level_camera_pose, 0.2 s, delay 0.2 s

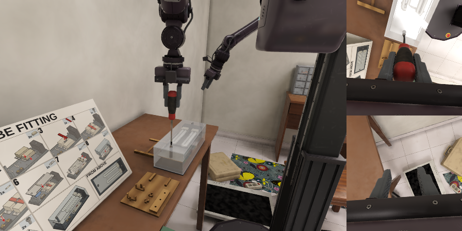R 201 251 1179, -34 91 25, 58 0 81, 46. L 0 194 639, 0 100 0, 99 0 -16, 29. Base. Camera 454, 1 35 94, 100 -2 0
R550563545466591525558500581046 L500548410500600500599500484029 B500500500

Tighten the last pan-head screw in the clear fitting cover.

L500548410500600500579500561020
